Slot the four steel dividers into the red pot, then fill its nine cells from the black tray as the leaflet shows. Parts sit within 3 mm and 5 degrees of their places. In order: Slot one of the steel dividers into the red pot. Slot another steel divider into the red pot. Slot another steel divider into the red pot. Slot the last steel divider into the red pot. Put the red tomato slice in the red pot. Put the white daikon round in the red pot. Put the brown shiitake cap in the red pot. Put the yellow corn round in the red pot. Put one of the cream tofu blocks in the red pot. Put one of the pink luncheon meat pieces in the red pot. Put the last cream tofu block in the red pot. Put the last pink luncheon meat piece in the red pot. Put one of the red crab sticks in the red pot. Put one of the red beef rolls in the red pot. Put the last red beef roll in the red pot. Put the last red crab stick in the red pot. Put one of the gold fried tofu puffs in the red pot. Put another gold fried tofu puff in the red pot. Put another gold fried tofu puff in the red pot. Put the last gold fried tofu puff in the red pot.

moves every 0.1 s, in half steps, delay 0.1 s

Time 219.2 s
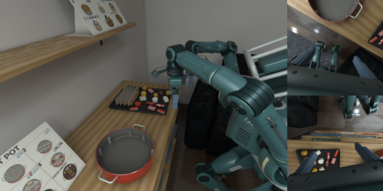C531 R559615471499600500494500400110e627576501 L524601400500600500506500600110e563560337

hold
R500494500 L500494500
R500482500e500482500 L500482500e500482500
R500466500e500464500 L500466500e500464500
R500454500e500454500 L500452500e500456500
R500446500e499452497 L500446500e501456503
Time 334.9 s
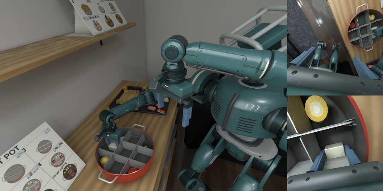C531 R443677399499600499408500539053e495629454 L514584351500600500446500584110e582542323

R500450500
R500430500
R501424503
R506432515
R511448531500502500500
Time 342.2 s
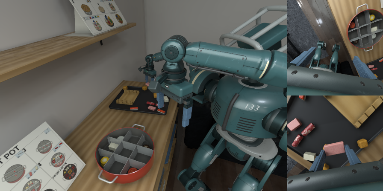C531 R497653534493600495436499577055e568575509 L514584351500600500446500584110e582542323

R478504389497484501500
R478504389498484499500
R478506389500484500500
R478506389500484500500e477498499
R478504389498484499500
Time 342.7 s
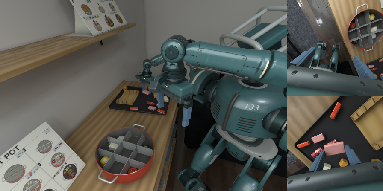C531 R491654504493600494425499566055e564571507 L514584351500600500446500584110e582542323

R478502391498484499500
R478504389500484500500
R478504389500484500500
R478504389497482501500
R478504389497482501500e435536499
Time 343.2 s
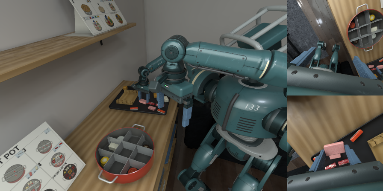C531 R485654474495600493416499554055e551574507 L514584351500600500446500584110e582542323

R478504389500484500500
R479504387500484500500
R479506387498484499500
R478506389498484499500
R478504391500484500500
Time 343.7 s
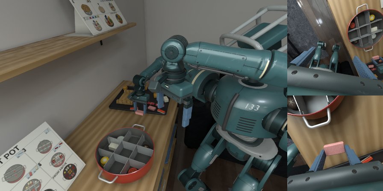C531 R480655443496600491409500541055e528591503 L514584351500600500446500584110e582542323

R479504394499484502500
R481504401499486502500
R486504423500488500500
R491502446500492500500e462542456
R496502473e484516480
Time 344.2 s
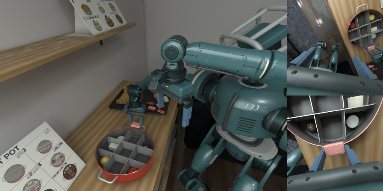C531 R475656419497600491404499529055e510616489 L514584351500600500446500584110e582542323

R499500491498498499500e496504494
hold
hold
hold
B501503499
